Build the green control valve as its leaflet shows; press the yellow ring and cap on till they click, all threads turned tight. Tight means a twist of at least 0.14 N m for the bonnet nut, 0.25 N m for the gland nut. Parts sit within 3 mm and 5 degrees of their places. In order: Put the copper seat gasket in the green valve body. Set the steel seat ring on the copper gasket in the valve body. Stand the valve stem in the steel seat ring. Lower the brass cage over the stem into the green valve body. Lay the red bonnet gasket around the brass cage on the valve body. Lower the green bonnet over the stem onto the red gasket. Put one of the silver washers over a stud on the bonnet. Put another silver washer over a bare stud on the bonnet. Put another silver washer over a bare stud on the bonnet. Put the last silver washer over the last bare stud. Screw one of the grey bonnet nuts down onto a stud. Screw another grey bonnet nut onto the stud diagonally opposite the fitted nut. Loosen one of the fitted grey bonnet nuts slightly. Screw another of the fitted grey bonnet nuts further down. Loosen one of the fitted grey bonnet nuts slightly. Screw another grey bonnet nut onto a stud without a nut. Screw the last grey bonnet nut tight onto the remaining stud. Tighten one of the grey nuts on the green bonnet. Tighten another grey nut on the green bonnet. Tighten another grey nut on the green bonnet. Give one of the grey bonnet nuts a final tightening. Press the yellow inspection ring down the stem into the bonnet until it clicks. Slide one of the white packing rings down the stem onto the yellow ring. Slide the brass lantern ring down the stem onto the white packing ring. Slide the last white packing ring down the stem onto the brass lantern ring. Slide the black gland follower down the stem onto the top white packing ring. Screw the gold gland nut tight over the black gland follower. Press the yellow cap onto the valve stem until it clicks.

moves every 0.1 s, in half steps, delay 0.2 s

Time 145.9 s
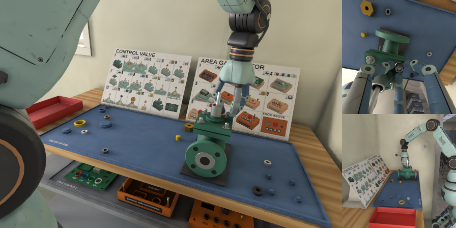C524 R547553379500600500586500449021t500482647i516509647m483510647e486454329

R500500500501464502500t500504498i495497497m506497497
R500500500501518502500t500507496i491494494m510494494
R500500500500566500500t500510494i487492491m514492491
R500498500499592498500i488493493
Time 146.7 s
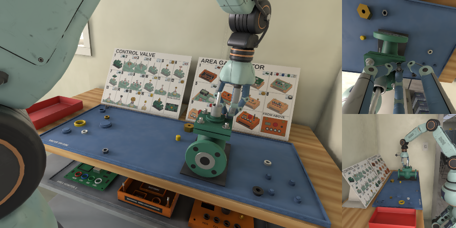C524 R547553379500600500569500428012t500486646i512507646m487508646e486454329

R498498501500522500500t500499500i501500500m499500500
R498498501500486500500t500497500i502501500m497501500
R500498500500454500500t500495500i504502500m496502500
R500500500500424500500t500493500i506503500m494503500
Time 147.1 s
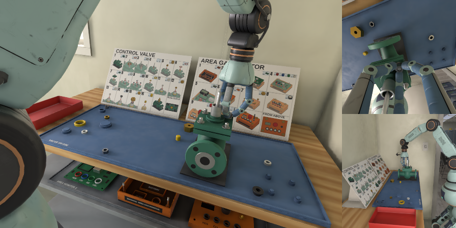C524 R547553379500600500542500409016t500485646i514508646m486509646e486454329

R500500500500404500500t500503501i497499501m503498501
R500500500500398500500t500503501i497499501m504498501
R500500500500402500500t500504500i496498500m505497500
R500500500501426502500
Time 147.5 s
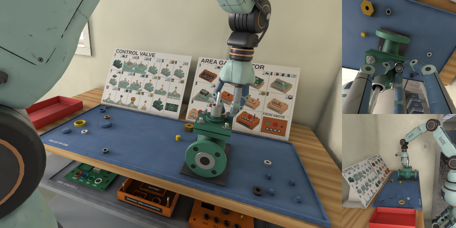C524 R547553379500600500581500442024t500480646i518510647m482510647e486454329

R500500500501464502500t500505498i494496497m507496496
R500502500500520500500t500508496i489494494m512493493
R500500500500566500500t500508496i489494494m513493493
R500500500500590500500t500506497i491495495m510494494
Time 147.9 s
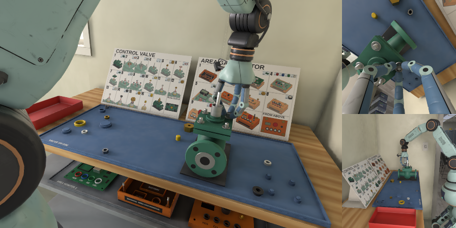C524 R547553379500600500599500488014t500485646i513507646m486508647e486454329

R500500500500602500500t500507497i490495495m511493494
R500498500500598500500t500508496i489494493m512493493
R500498500498590501500t500506497i491495495m510494495
R498498501498558501500t500502499i497498498m503498498
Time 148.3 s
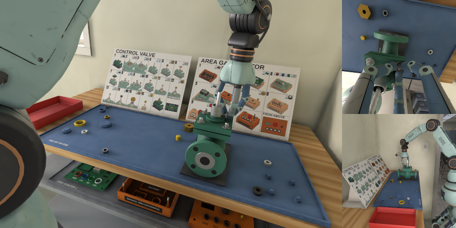C524 R547553379500600501570500428013t500486645i512507646m487508646e486454329

R498500501499522498500t500499500i501501500m499501500
R498500501499484498500t500497500i503502500m497501500
R500498500500454500500t500495500i504502500m496502500
R500500500501426502500t500494500i506503500m495503500
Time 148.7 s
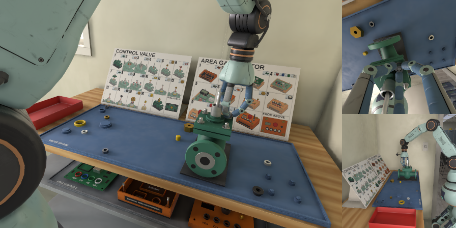C524 R547553379500600500542500409016t500485646i514508646m486509646e486454329

R500500500502406499500t500503501i497499501m504498500
R500500500502396499500t500503501i497499501m504498500
R500500500500400500500m504497500
R500500500500426500500t500505500i495497500m500500499
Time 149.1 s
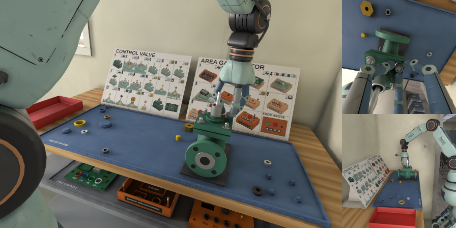C524 R547553379500600500586500449021t500482646i516509647m484510647e486454329

R500500500500458500500t500503499i495497498m505497498
R500500500500482500500t500506497i491495495m510495495
Rt500508495i489494493m513493493
Rt500506497i492496495m509495495
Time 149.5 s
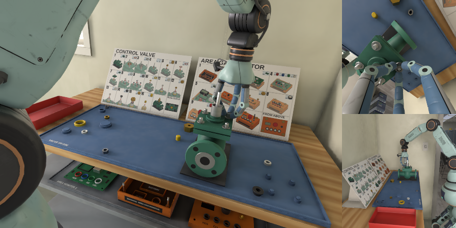C524 R547553379500600500600500494015t500485647i513507647m485508646e486454329

Ri493496496m509495496
R500498500500506500500
R500500500500536500500
R500500500500572500500
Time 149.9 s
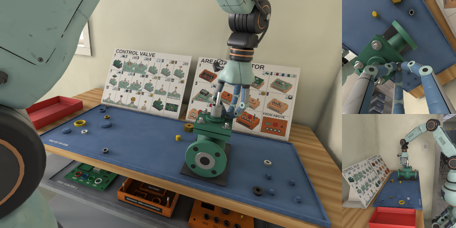C524 R547553379500600500600500494013t500486646i512507646m486508646e486454329

R500498500500592500500
R500498500500600500500t500507496i490495494m510494494
R500500500500598500500t500508496i489494494m511493494
R500500500500590500500t500506497i491495495m509494495
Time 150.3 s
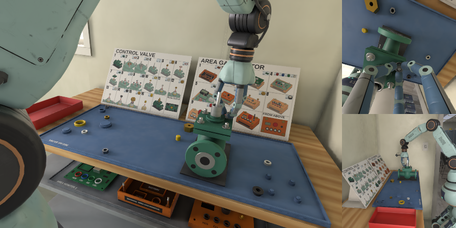C524 R547553379500600500582500442013t500486646i513507646m487508646e486454329

R500498500500558500500t500502500i497498499m503498499
Rt500499500i501501500m499501500
R498500501500484500500t500497500i503502500m497502500
R498500501500454500500t500495500i504503500m496502500
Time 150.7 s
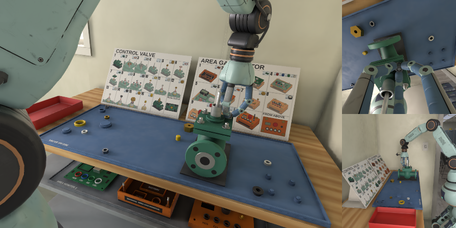C524 R547553379500600500541500409014t500485646i513507646m486508646e486454329

R500500500500426500500t500493500i506504500m494503500
R500500500500406500500t500504501i497498501m503498501
R500500500500396500500t500504500i496498500m503498500
R500500500500400500500t500505500m504498500
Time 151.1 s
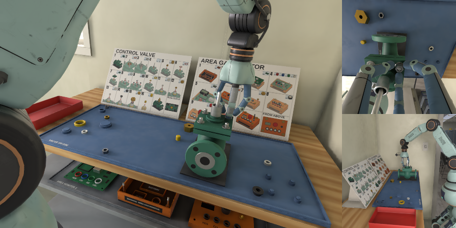C524 R547553379500600500574500433025t500480646i518510646m482511646e486454329

R500500500500428500500t500504500i495498500m503499500
R500500500500464500500t500504498i495497497m506497497
R500500500500518500500t500508496i490494494m511494494
R500500500500566500500t500510495i487492492m514492492
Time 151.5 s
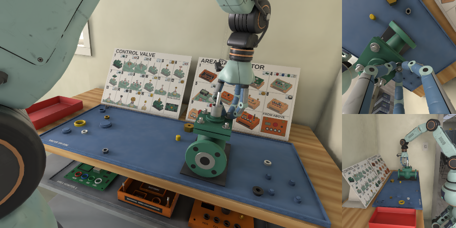C524 R547553379500600500599500489016t500485647i513508647m485509647e486454329

R500498500500592500500t500510495
R500498500500602500500i488493493m512492493
R500498500500600500500
R500498500500588500500t500507497i491495495m509494495
